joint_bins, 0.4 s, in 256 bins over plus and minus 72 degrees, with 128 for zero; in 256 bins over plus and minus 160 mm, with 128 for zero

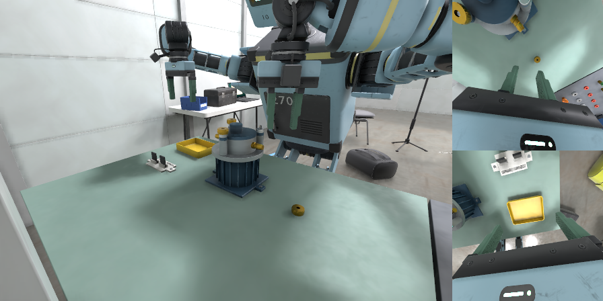R joints 142 62 -96 118 -74 98 -124, 429 -296 222, 0 0 -100, 0 -100 0, 110. L joints 127 33 -83 98 98 -100 -77, 512 145 207, 1 0 -100, -60 80 -1, 38. Torso joints 380. Base. Camera 915 335 311, -71 -61 -36, -65 76 -1

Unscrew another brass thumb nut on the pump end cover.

129 128 128 128 128 128 128 255 128 103 129 109 126 128 64 87 126 128 128 128
